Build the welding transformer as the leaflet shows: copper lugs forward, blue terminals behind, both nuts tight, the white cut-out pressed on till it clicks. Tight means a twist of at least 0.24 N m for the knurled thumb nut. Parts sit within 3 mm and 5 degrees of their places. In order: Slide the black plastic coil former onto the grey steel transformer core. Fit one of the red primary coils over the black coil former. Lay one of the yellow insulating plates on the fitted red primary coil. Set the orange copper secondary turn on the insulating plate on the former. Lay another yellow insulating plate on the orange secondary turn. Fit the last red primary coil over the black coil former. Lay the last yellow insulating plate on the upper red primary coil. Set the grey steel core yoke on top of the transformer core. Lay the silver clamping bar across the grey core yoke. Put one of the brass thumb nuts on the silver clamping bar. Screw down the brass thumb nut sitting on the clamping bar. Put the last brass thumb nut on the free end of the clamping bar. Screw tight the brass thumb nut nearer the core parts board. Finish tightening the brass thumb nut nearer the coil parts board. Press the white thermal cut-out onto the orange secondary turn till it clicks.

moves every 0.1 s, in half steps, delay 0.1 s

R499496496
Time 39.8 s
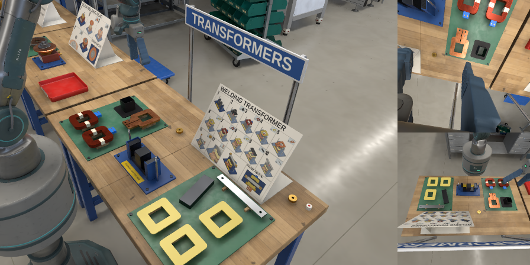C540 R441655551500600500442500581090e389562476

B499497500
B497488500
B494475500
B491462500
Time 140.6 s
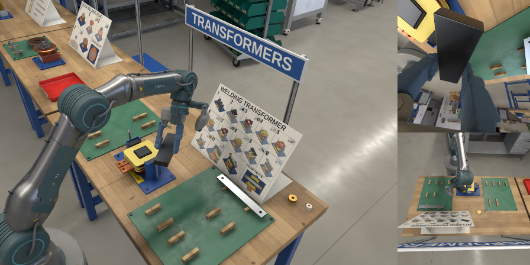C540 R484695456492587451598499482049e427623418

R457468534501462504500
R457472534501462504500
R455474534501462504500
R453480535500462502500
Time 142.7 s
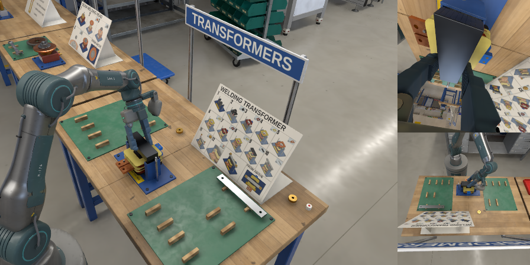C540 R461708475531586461578500562049e406616420

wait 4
R501490496
hold
hold
hold
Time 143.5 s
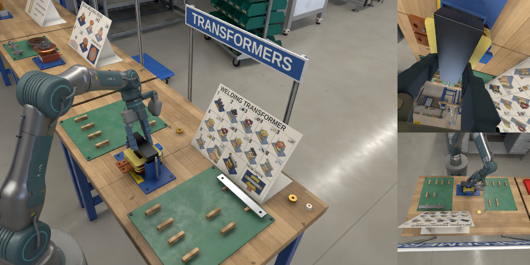C540 R462708475531586461578500562049e406616420

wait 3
R497492496
R497496496498502502500
R497496496
R498498498
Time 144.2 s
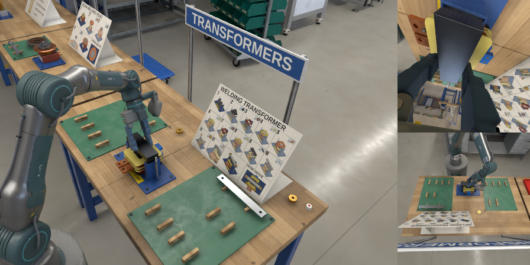C540 R461708475531586460579500562049e406616420

R498498498
R497498496
R498498498
R498498498
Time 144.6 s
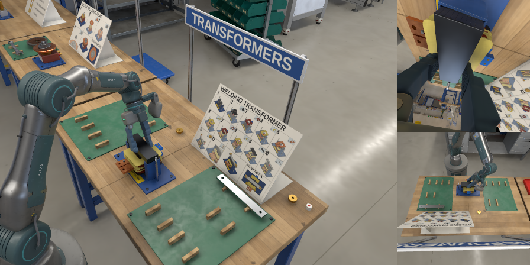C540 R461710475531586460579500562049e406617421

R498500498
R498498498
hold
R498492498
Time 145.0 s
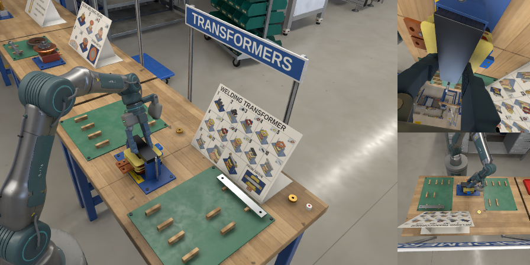C540 R461712475531586460579500562049e406617421

hold
hold
R499498496500500500510
hold
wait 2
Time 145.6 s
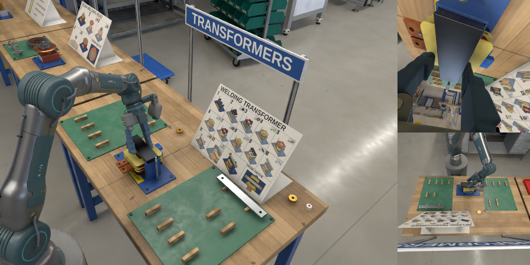C540 R461711475531586461579500562059e406617421

R500498500
R501492504
R501480508500498500500
R498464511500494502500
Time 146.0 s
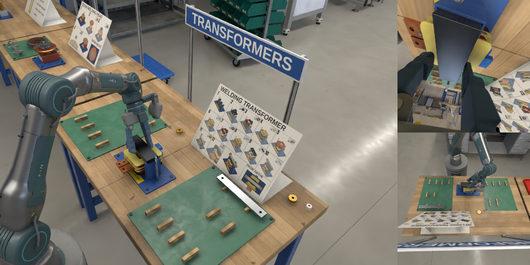C540 R462711476531586460579500562059e406617422

R511454504499482508486
R535452490499466518500
R563462475502450524500
R579478464504438526500
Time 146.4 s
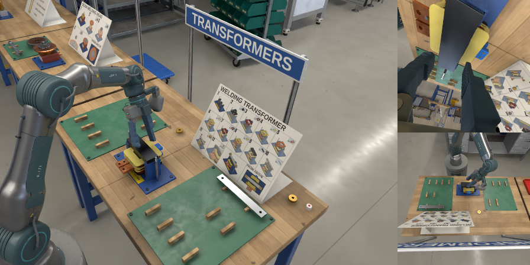C540 R466703476530589465567507574052e407616419

R582492457506428523500
R582500457507424519500
R576502460506422513500
R574504461503422508500
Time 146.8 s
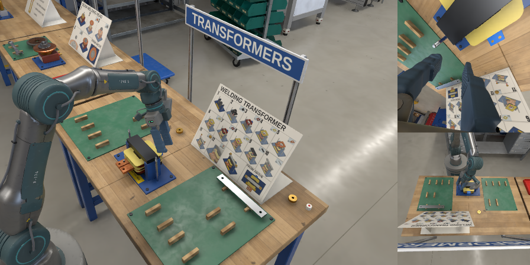C540 R483701468528595484521510597045e410611407

R570506461499422504500
R568508462494424503500
R566508462490424502500
R566508462486424500500
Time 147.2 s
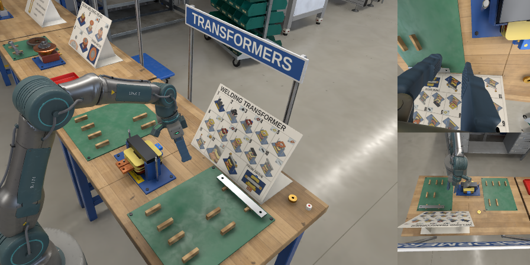C540 R497703461529596498468512594045e414609400

R564510462482424501500
R564512462478426504500
R564514460477426506500
R564516458475424510500
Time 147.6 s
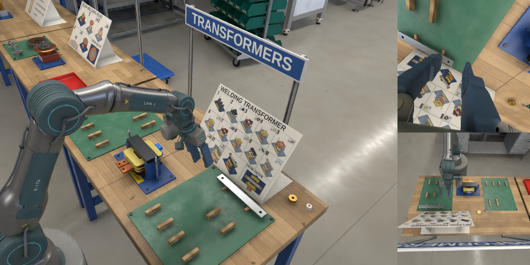C540 R511706453527596501424520562045e421611398

R564516458476424514500
R564518458477424518500
R564520458479426522500
R565524456482426525500
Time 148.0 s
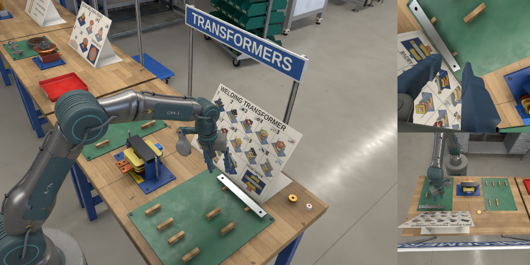C540 R524710445516599497402516511045e434618400

R567530456486426527500
R569536453493428528500
R561540457496434525500
R551542465501444520500
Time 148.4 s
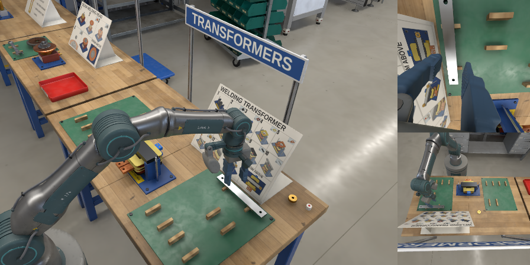C540 R539717436499600493408496461045e452633401

R535536478502460512500
R518524487503476506500
R505512495
hold
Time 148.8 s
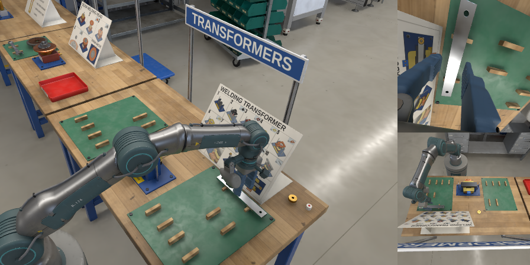C540 R545724432491599494422489439045e463646401

hold
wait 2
R496498501500498500500
hold
hold
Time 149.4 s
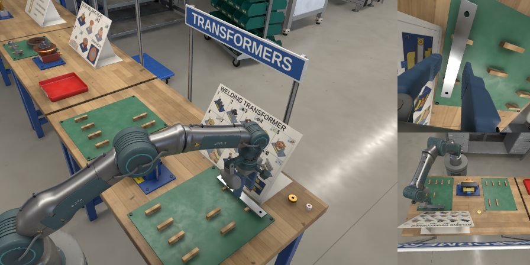C540 R545724431492599494422490438045e463647401

R498496500
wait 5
R494498503
hold
R494496503
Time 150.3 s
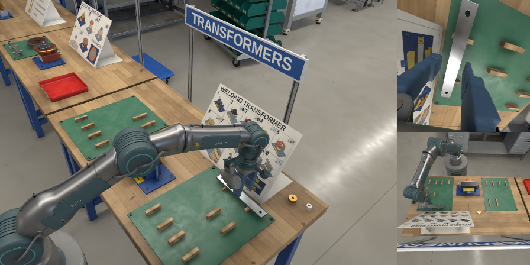C540 R545724432492599494422490438045e463647401

hold
hold
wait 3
R496514501
R496532501
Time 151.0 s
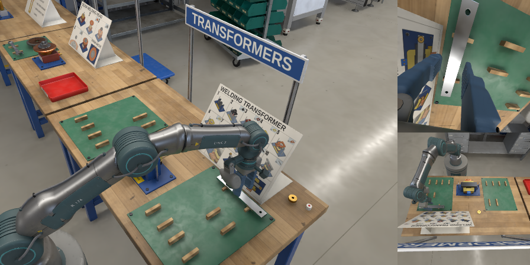C540 R545724432492599494422490438045e463647401

R496538503
R499528504
R501514506500500498500
R501506504
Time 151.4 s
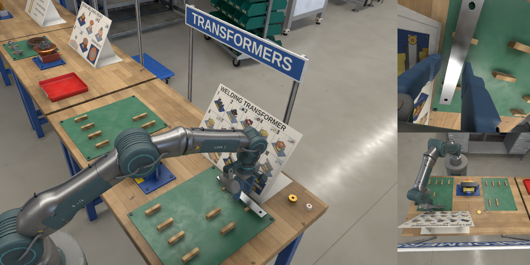C540 R545731433492599494422490438045e464648401

hold
R498498500
R498496500500500500460
R498496500500500500460
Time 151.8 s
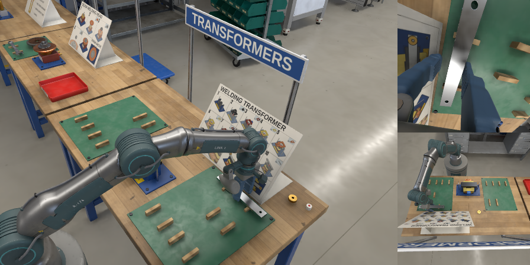C540 R546732433492599494422490438045e464649402

R498498500500500500460
R498498500500500500470
R496496499
R496484499
